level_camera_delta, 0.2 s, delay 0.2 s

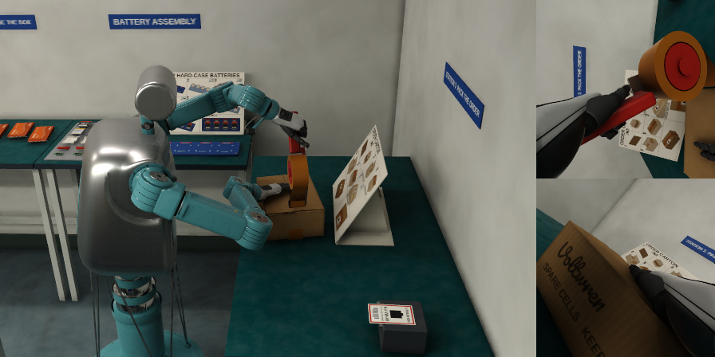R 30 1019 1814, 38 90 22, 78 -44 44, 29, tips 51 105 74, 27 144 97, 4 153 102. L 87 729 1767, 25 77 59, -95 6 32, 0, tips 66 -95 79, 22 -43 78, 5 -42 69. Base. Camera 1066, -1 45 90, 100 1 0

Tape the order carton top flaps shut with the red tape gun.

R499509498497500503485t499500501i500497503m501492509 L505554464512500502500t499499500i500500493m501499493 B500500500
